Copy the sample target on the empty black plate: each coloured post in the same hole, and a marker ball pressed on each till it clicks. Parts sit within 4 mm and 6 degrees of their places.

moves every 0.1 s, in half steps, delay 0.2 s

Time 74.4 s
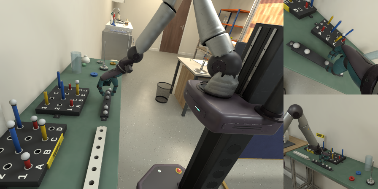C528 R471596419500600500401500489030t514524624i524569626m506569626r490541566l479539560e541467430

hold
R502510499t501506500i500494500m501494500
R502520499e475510490
R502524499t500505500i500493500m500494500
R502518499t500505500i500493500m500494500
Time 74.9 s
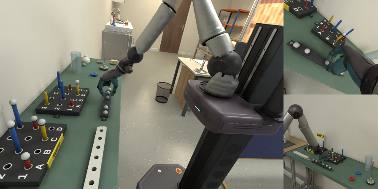C528 R471597419500600500401500489024t515527625i524566626m506566626r490541566l479539560e541467430

R502510499t500504500i500493500m500494500
Rt500505500i500493500m500494500
Rt500501499i499497499m500498499
Rt501509497i498495497m500496497r500500499l500500499
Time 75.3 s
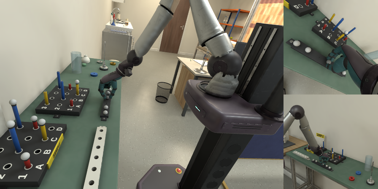C528 R471600419500600500401500489012t515532625i524558626m506559626r490541566l479539560e537469429

Rt502518494i498492496m499493496r500500497l500500497
Rt503523492i498489496m499490496
Rm499491496r500500497l501500497
R503498500r500500497l501501498
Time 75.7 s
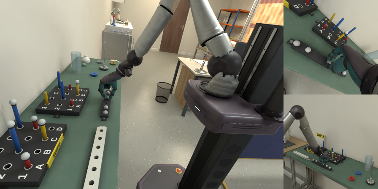C528 R471600419500600500401500489010t515533624i524557625m506558625r490541564l479539558e537469429

R503488500l501501498
R500476500r500500497l500500498
R483456493
R463440485i497488495r500501497l500500498
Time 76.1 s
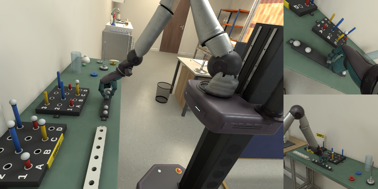C528 R471598419500600500401500489008t515534624i524557626m506557625r490541560l479540555e538468429

R435430474
R416426467
R401424462t502520493r499501498l500501498
R395424459
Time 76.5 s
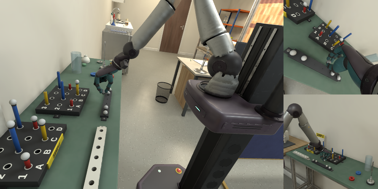C528 R464590417500600500401500489008t515534624i524557626m506557625r490541558l479540553e541466429

R392426458
R392428458
R392430458
R394434457
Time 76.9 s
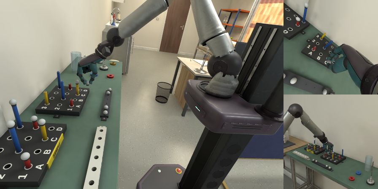C528 R446578410500600500401500489008t515534624i524557626m506557625r490542556l478541551e539466427

R403450462
R419470467
R448494479
R475510490
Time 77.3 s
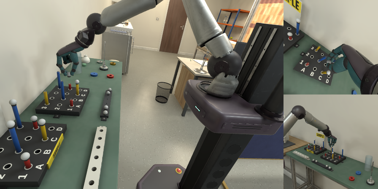C528 R427567403501600500401501489008t515534624i524557626m506557625r490542556l478541551e529472424

hold
R500506500
hold
hold
